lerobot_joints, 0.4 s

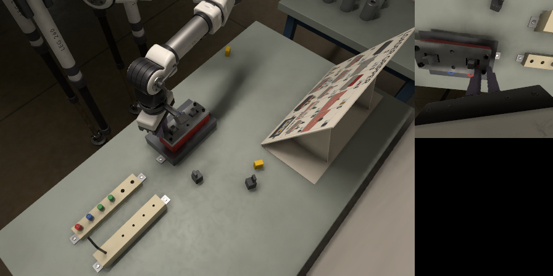R joints -39 94 88 122 85 90 77, 618 -155 101, 0 0 -100, 34 -94 0, 14. Torso joints 668. Base. Camera 1019 -389 823, -35 36 -87, 74 67 -2
{"j1.pos": -38.9, "j2.pos": 94.2, "j3.pos": 88.1, "j4.pos": 122.2, "j5.pos": 85.5, "j6.pos": 89.5, "j7.pos": 76.6, "grip.pos": 13, "t1.pos": 668.1, "forward.pos": 0.0, "left.pos": 0.0, "turn_left.pos": 0.0}

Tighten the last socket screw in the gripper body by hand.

{"j1.pos": -39.0, "j2.pos": 96.4, "j3.pos": 89.4, "j4.pos": 122.1, "j5.pos": 84.1, "j6.pos": 87.4, "j7.pos": 25.0, "grip.pos": 13, "t1.pos": 668.2, "forward.pos": 0.0, "left.pos": -0.1, "turn_left.pos": 0.0}
